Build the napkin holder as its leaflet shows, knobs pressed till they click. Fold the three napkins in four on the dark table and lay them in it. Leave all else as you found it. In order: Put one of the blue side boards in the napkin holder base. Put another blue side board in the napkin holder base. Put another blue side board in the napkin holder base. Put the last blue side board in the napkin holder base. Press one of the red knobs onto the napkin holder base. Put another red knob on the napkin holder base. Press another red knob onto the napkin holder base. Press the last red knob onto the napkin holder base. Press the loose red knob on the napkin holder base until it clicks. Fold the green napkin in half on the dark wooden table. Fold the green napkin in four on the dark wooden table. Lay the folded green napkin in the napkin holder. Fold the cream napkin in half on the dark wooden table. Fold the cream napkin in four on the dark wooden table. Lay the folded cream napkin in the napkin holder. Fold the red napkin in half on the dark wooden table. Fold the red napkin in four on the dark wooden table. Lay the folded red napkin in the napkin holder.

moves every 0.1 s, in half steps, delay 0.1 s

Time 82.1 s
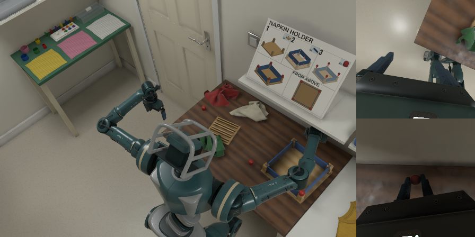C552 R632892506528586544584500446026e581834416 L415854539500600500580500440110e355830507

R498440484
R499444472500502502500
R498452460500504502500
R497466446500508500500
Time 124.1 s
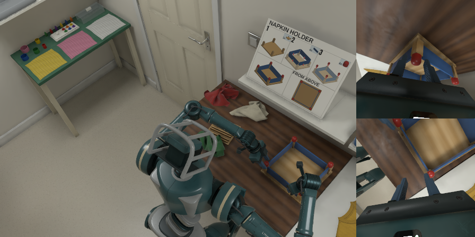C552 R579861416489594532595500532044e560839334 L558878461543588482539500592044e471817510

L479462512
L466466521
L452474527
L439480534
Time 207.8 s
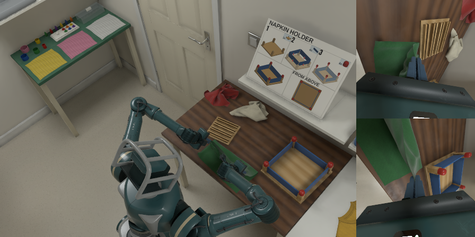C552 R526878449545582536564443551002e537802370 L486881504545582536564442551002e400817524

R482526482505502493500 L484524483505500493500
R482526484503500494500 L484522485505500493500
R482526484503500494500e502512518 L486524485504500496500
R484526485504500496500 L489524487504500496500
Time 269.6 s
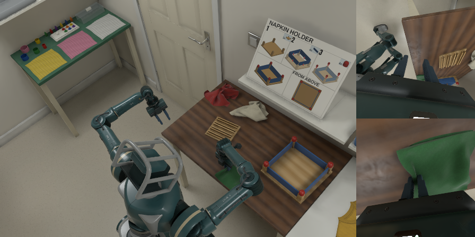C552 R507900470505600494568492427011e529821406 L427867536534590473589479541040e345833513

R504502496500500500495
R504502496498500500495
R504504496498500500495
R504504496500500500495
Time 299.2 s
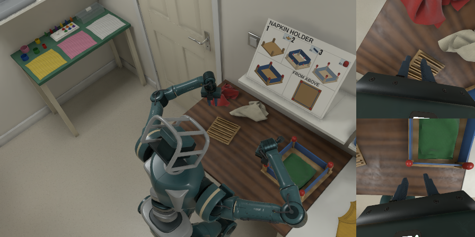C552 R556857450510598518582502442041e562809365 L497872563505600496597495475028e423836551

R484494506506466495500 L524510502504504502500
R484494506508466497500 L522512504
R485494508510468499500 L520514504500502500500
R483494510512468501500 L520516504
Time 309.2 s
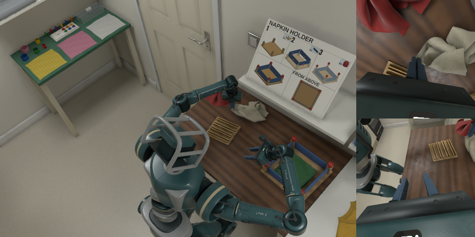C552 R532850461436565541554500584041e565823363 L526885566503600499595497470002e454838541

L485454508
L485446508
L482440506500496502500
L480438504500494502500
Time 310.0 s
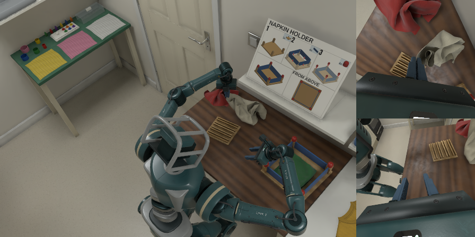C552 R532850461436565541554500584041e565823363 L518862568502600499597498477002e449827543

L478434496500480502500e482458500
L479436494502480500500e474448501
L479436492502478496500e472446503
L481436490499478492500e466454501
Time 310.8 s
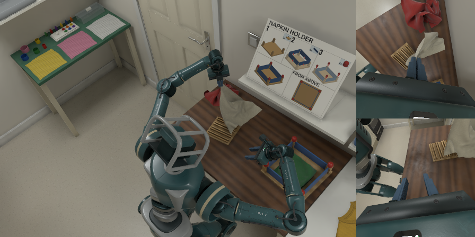C552 R532850461436565541554500584041e565823363 L509833564510599503599489510002e437808544

L486438483502476482500
L486436481504476481500
L486436481504476481500
L486438481504476481500
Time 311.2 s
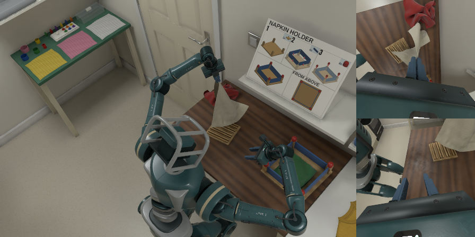C552 R532850461436565541554500584041e565823363 L506819560523597508593476526002e430804545

L488442481506476481500
L488444477506478483500
L488444477507478485500
L488446477509478485500
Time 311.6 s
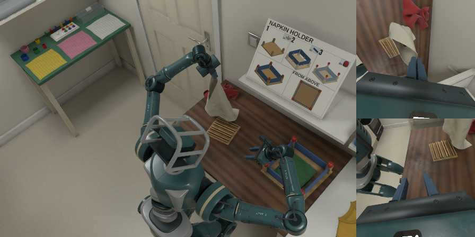C552 R532850461436565541554500584041e565823363 L503806555533593517584463540002e424800544

L490446477511478485500
L490446477509478485500
L490450477509480487500
L492456479507482487500e489474487
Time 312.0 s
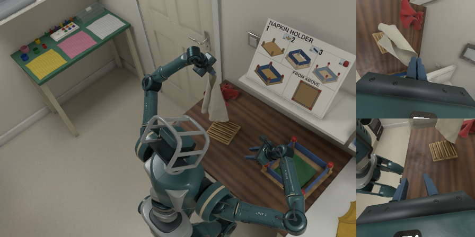C552 R532850461436565541554500584041e565823363 L500795550539587529571451550002e421795542

L492462483507484489500e484470483
L493472487505488491500e486474485
L495480490503492494500e491482489
L498488496e495488492
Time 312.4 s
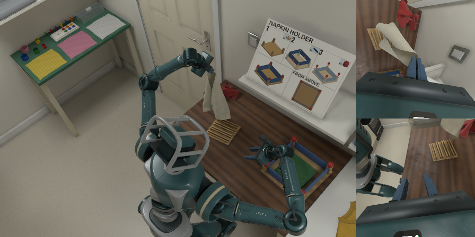C552 R532850461436565541554500584041e565823363 L498788547542583537562444555002e418789539

L500492498502498498500
hold
hold
hold
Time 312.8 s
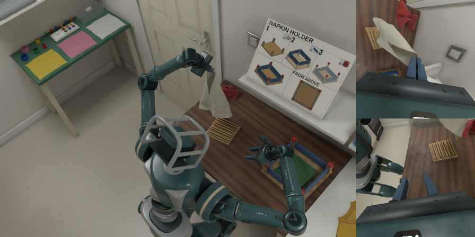C552 R532850461436565541554500584041e565823363 L498786546542582539560443555002e417788538

hold
hold
hold
hold
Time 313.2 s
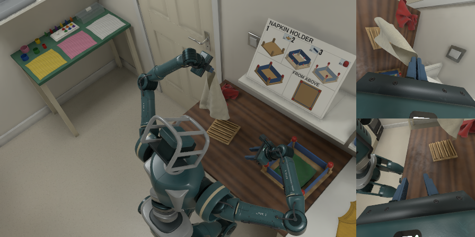C552 R532850461436565541554500584041e565823363 L498786546542582539560443555002e417788538

B499500500
B492500500
B478500500
B463500500
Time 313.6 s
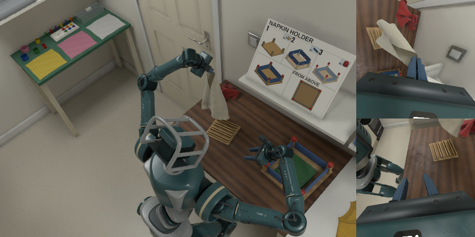C552 R531850460436565541554500584041e564823362 L497787545542582538560443556002e416788537

B451501500
B445501501
L498500500 B445501501
B450500500
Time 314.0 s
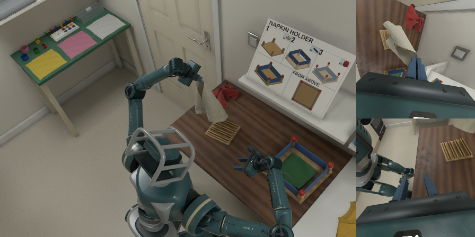C552 R517850447436565541554500584041e550823350 L483786533542582539560443555002e402788525

B461500500
B476500500
hold
hold
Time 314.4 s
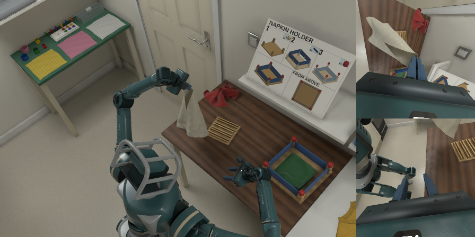C552 R504850435436565541554500584041e537823338 L469786521543582539560442555002e389788513

hold
hold
hold
hold
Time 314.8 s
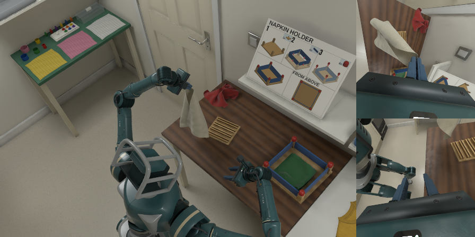C552 R505850436436565541554500584041e537823338 L470786521542582539560443556002e389788513

hold
hold
hold
R500500502500500502500 L502500498
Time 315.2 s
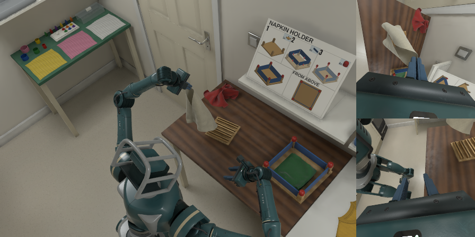C552 R505850436436565541554500584041e537823338 L470786521542582539560443556002e389788513

R499500506502500504500 L501502494
R499498510505502506500 L503504488498500502500
R497498512507502507500 L504504483
R498498516507502511500 L506504477496500502500
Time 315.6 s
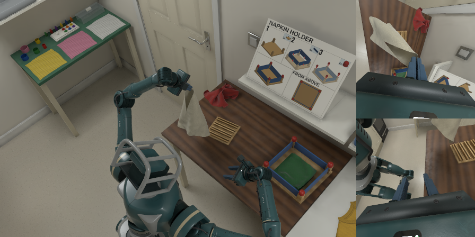C552 R504850437434562543554500584041e537824338 L471787520542583538561444556002e389788513

R498498522509504513500 L507506473496500502500
R496496524510504515500 L509508469496500504500e507486489
R495496527512504515500 L509508465496500504500e502478484
R495498529512504517500 L508506463496500504500e507482485
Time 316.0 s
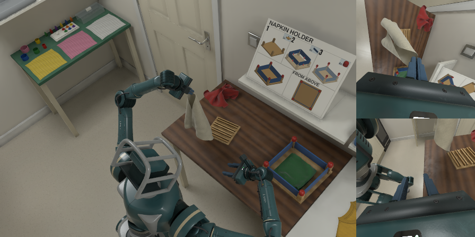C552 R503849442429552548556500583041e538826340 L472788514539585536562447557002e391786511

R497496528512504517500 L509508465496500504500e513488491
R499496528512504517500 L511508465496500504500
R497496526512506517500 L509506467496500504500
R496498522512504515500 L507506469496500502500
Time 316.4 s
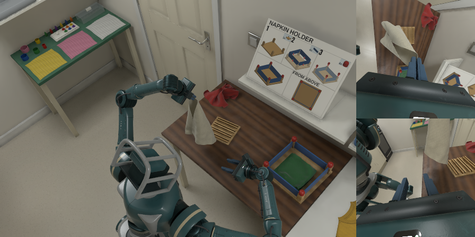C552 R503848448425538554558500581041e539829343 L474790506537587534564450558002e394783509

R498498518509504513500 L505506473496500502500e505488487
R499498514507502509500 L504504481e499486486
R497498510505502506500 L503502486498500502500e499488488
R499498508502502504500 L503502492e499492494
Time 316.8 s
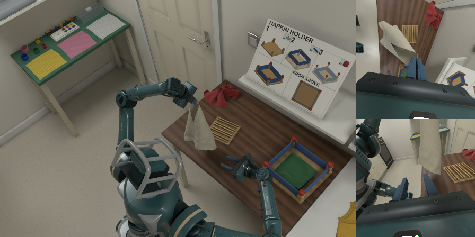C552 R502848452423528558560500580041e539833344 L475791501535588532565452559002e395780507

R498500504502500502500 L502502496
hold
R500500500
L500500500
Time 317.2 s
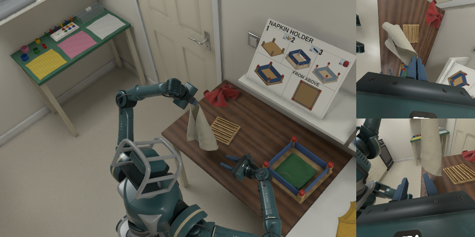C552 R502848453423526558560500580041e539833345 L476791500535588532565453560002e395779506

hold
hold
hold
hold
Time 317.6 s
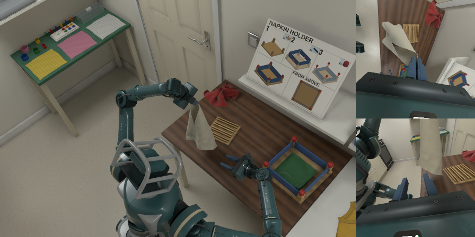C552 R502848453423526558560500580041e539833345 L476791500535588532565453560002e395779506

R502500502 L502500502
hold
hold
hold
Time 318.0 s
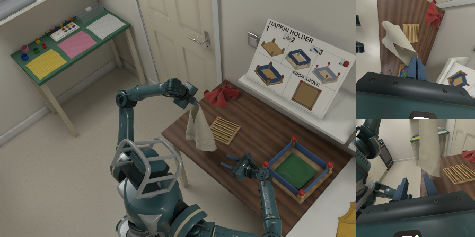C552 R502848453423526558560500580041e539833345 L476791500535588532565453560002e395779506

hold
hold
hold
hold
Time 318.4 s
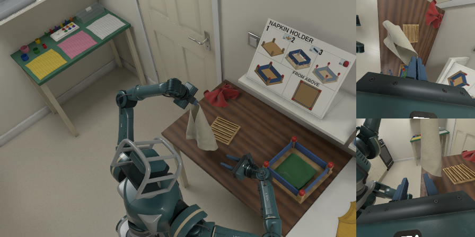C552 R502848453423526558560500580041e539833345 L476791500535588532565453560002e395779506

hold
hold
hold
hold
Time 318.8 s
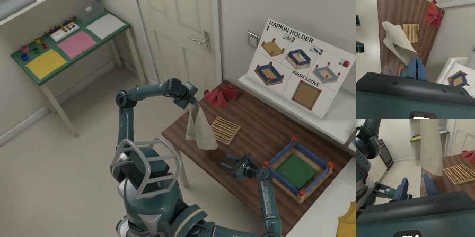C552 R502848453423526558560500580041e539833345 L476791500535588532565453560002e395779506

hold
hold
hold
hold
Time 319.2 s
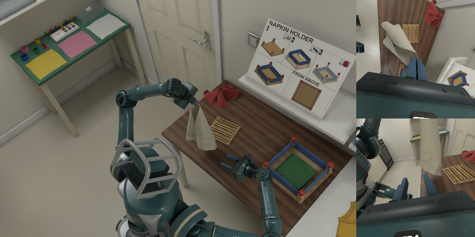C552 R502848453423526558560500580041e539833345 L476791500535588532565453560002e395779506

hold
hold
hold
hold
hold
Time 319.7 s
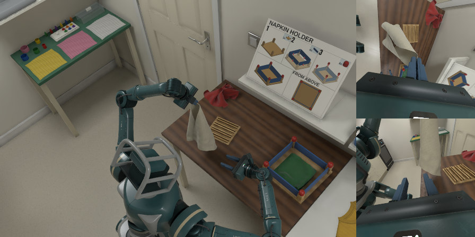C552 R502848453423526558561500580041e539833345 L476791500535588532565453560002e395779506

hold
hold
hold
hold
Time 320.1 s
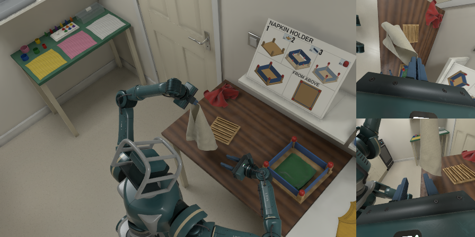C552 R502848453423526558561500580041e539833345 L476791500535588532565453560002e395779506

hold
hold
hold
hold
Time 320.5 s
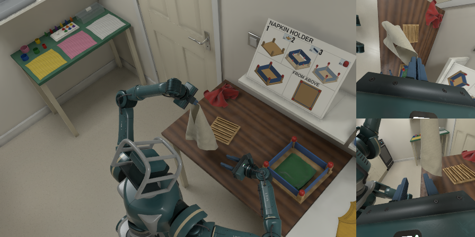C552 R502848453423526558560500580041e539833345 L476791500535588532565453560002e395779506

hold
hold
hold
hold
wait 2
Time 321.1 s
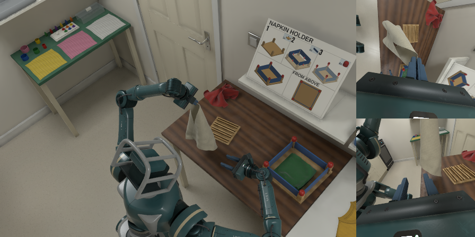C552 R502848453423526558560500580041e539833345 L476791500535588532565453560002e395779506

hold
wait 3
L500500500498498498500
L500500500498494498500
L500500500496490496500
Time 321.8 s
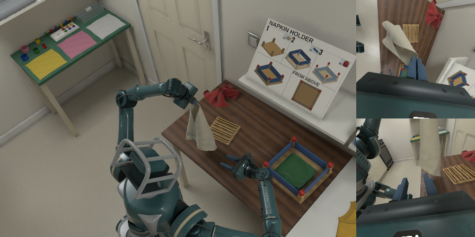C552 R502848453423526558560500580041e539833345 L476791500535588532565453560002e395779506

L500500500495486494500
L500500500493482495500
L500500500491478493500
L500500500489474491500
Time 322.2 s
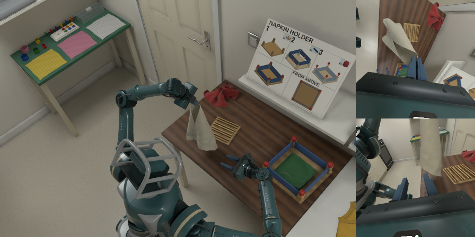C552 R502848453423526558560500580041e539833345 L476791500535588532558453566002e395779506

L500500500489470489500
L500498500489468487500
L500498498487464487500
L498500498484462485500
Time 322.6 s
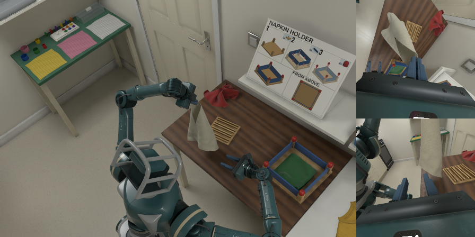C552 R502848453423526558560500580041e539833345 L476791500535588532537456582002e395779505

L500500500484464485500
L500500500487464487500
L500500500487464487500e493492493
L500500500487462487500
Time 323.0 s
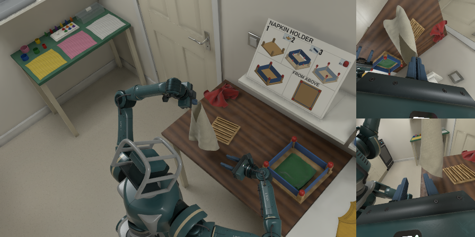C552 R502848453423526558560500580041e539833345 L476791500535588531509464593002e394778505

L498500500486462485500
L500500500484462485500
L500500500485464487500
L500500500487464487500
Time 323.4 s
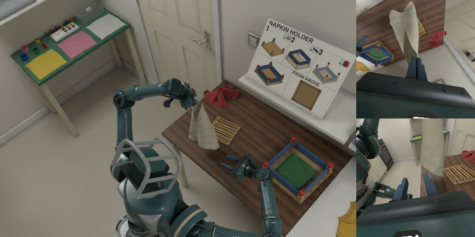C552 R502848453423526558560500580041e539833345 L476791500535588532479474594002e393777504

L500500500486464485500
L500500500486464485500
L500500500487464487500
L500500500487468489500
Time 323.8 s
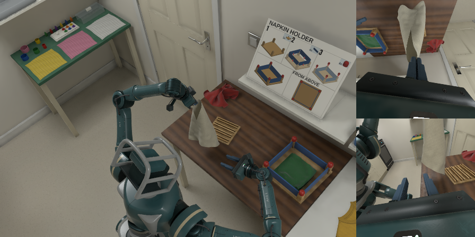C552 R502848453423526558560500580041e539833345 L476791500535588532452488587002e393776503

L500498500489472491500
L498500500491476491500
L500500498491480493500
L500500500493484495500e495494494
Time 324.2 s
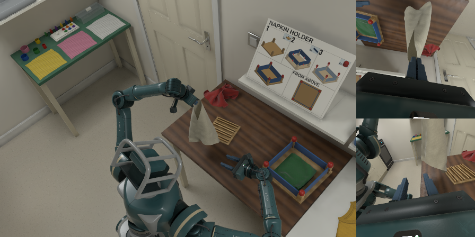C552 R502848453423526558560500580041e539833345 L476791500535588532434499575002e392776503

L500500500496488496500
L500500500498492496500
L500500500
hold
